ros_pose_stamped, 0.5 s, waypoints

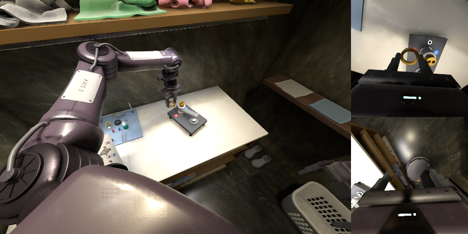R 356 -301 294, 0 0 -100, -87 -50 0, 110. L 587 320 176, 0 0 -100, 95 -31 0, 49. Base. Camera 124 37 689, 56 31 -77, 48 -88 0
right_pose: {position: {x: 0.3559, y: -0.3008, z: 0.2942}, orientation: {x: 0.866, y: -0.499, z: 0.001, w: 0.000}}
right_gripper: {position: 0.1100}
left_pose: {position: {x: 0.5870, y: 0.3200, z: 0.1757}, orientation: {x: -0.809, y: -0.587, z: 0.000, w: 0.002}}
left_gripper: {position: 0.0489}
base: {forward: 0.0000, left: 0.0000, turn_left: 0.000}

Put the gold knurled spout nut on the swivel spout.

right_pose: {position: {x: 0.3562, y: -0.3019, z: 0.2935}, orientation: {x: 0.866, y: -0.499, z: 0.001, w: 0.000}}
left_pose: {position: {x: 0.6511, y: 0.2742, z: 0.1706}, orientation: {x: -0.812, y: -0.584, z: 0.000, w: 0.002}}
left_gripper: {position: 0.0389}
base: {forward: 0.0001, left: 0.0000, turn_left: 0.000}
